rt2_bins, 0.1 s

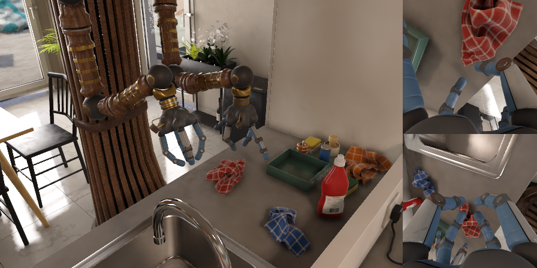R 600 -258 1069, 41 -4 -91, -73 58 -36, 34, tips 0 -27 179, 27 0 179, 0 27 179, -27 0 179. L 622 28 990, 0 0 -100, -29 -96 0, 33, tips 0 28 177, 144 0 159, 0 -25 177, -146 0 158. Base. Camera 1223 -991 1686, -54 69 -48, 80 60 -3

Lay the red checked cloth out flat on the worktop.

0 128 128 128 128 128 128 210 128 128 128 128 128 128 128 128 128 128 128 128 128 128 128 128 128 124 202 128 128 128 128 128 128 128 128 128 128 128 128 128 128 128
